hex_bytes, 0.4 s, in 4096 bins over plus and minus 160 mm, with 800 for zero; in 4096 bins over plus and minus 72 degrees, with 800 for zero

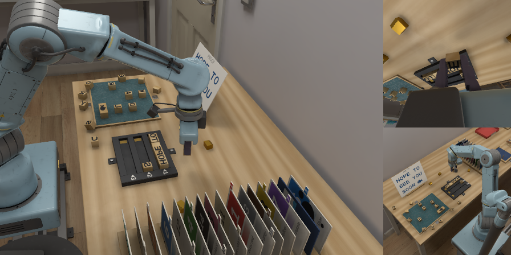R 16 564 724, 1 100 0, 1 0 -100, 23. Camera 632, 3 58 82, 100 -5 0

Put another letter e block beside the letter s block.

57A8378098007FF31BC26
